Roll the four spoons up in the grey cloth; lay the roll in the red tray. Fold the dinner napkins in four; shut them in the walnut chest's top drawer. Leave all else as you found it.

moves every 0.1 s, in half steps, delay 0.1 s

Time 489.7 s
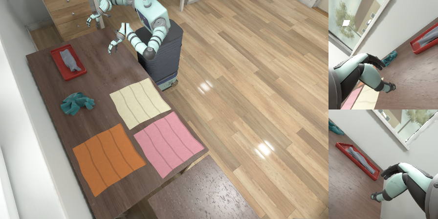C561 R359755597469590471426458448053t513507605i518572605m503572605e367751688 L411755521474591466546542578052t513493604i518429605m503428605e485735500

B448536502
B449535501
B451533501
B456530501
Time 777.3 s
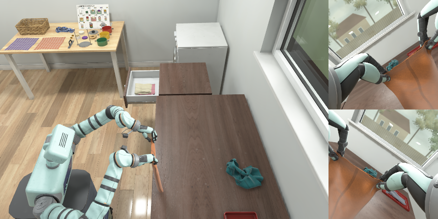C545 R480761412532591528594465504000t514534605i520544606m503541605e414759337 L479761445534591476406534495000t511470605i514459605m504459606e410768511

L497496503 B499531500
B499535500
B499539500
B498543500
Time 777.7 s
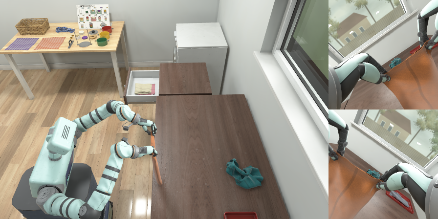C545 R480761425532591528594466504000t514534605i520544606m503541605e413759351 L478761459534591476406534495000t511470605i514459605m504459606e409768525

B498546500
B498549500
B498552500
B498555500
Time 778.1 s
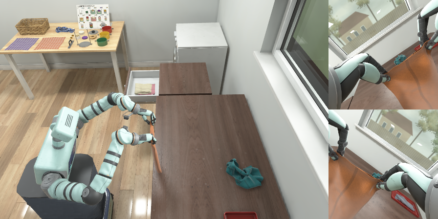C545 R478761445532591528594465504000t514534605i520544606m503541605e411759371 L476761479534591476406534495000t511470605i514459605m504459606e407768545

B498558500
B498560500
B497562500
B497564500
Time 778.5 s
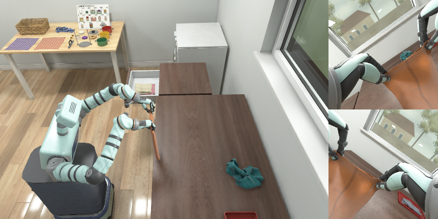C545 R476761471532591528594465504000t514534605i520544606m503541605e409759396 L474761505534591476406534495000t511470605i514459605m504459606e405768570

B498567499
B498569499
B497570500
B497571500
